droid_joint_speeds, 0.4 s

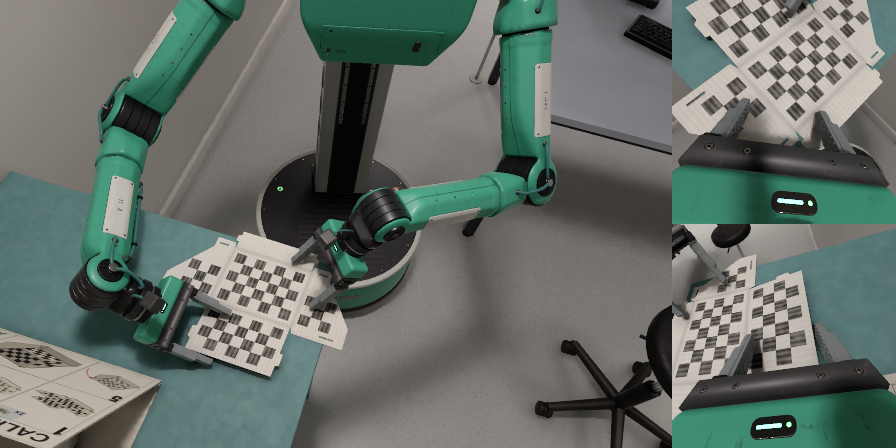R joints 28 38 -19 77 -86 77 -68, 651 -297 18, 20 80 -57, 96 -28 -7, 80. L joints 41 12 -61 98 -135 68 -3, 541 -134 17, 22 -59 -78, -94 -35 0, 90. Torso joints 641. Camera 962 -167 879, -53 9 -84, 3 100 9

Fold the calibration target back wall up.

[-0.02, 0.14, 0.05, 0.34, 0.06, 0.03, 0.29, 0.27, 0.00, 0.00, 0.00, 0.00, 0.00, 0.00, 0.00, 0.18, 0.000]
